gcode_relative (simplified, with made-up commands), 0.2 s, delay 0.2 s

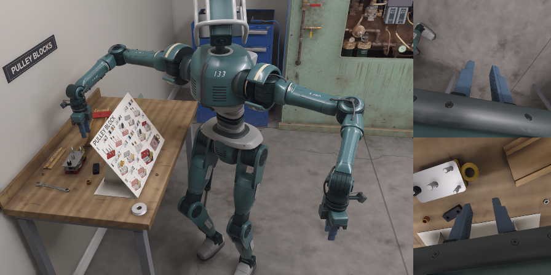R 400 -500 131, 0 0 -100, -88 -48 0, 33. L 309 622 101, 0 0 -100, 80 60 0, 26. Base. Camera 1192 826 1042, -65 -51 -56, -60 80 -4

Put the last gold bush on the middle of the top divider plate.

M100 (base) -0.1 -1.7 3.3
